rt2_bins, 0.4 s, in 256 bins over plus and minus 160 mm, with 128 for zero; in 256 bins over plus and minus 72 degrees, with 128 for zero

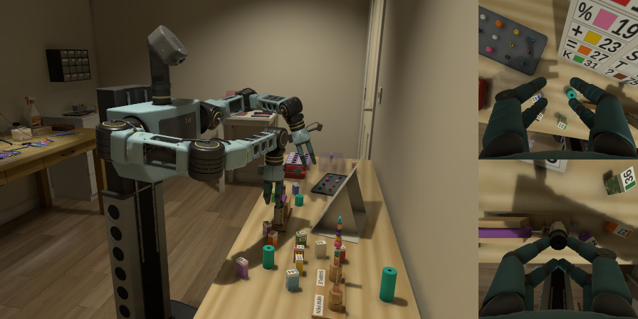R 409 111 98, 0 0 -100, 24 -97 0, 18, tips 19 -17 131, 19 18 131, -19 6 127, -19 -6 127. L 442 388 171, 32 13 -94, 38 -93 0, 33, tips 19 25 131, 19 -25 131, -19 -25 131, -19 25 131. Base. Camera 826 -926 575, -45 85 -28, 89 46 -1

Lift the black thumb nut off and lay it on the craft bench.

0 136 120 129 128 127 212 246 128 128 128 128 128 128 128 128 128 128 128 128 128 128 128 128 128 128 179 128 128 128 128 128 128 128 128 128 128 128 128 128 128 128
